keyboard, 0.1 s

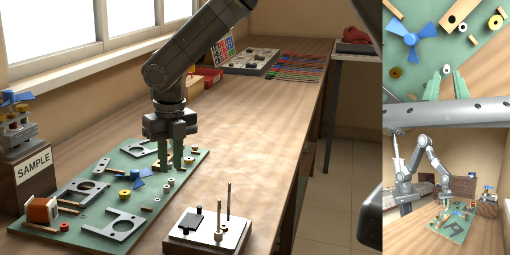R -45 401 841, 0 100 0, 87 0 50, 23. Base. Camera 466, 0 35 94, 100 0 0

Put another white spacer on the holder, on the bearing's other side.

> f7
